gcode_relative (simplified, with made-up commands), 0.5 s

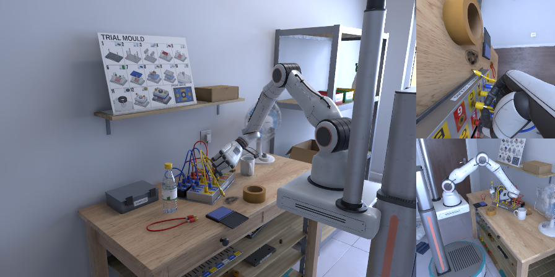R 652 -18 74, 62 42 -67, -57 82 0, 0, tips 24 55 155, 25 84 157, 9 61 105, -14 57 94, -30 55 85. Base. Camera -319 1084 641, 66 -71 -25, -74 -68 0

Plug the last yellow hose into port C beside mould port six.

G91 G1 X-0.4 Y0.1 Z-1.3
M100 (thumb) 5.1 27.4 -19.3
M100 (index) 7.0 -29.5 -19.5
M100 (middle) 0.0 -0.1 -8.2
M100 (ring) 0.2 -0.1 -7.4
M100 (little) 1.1 1.2 -6.5
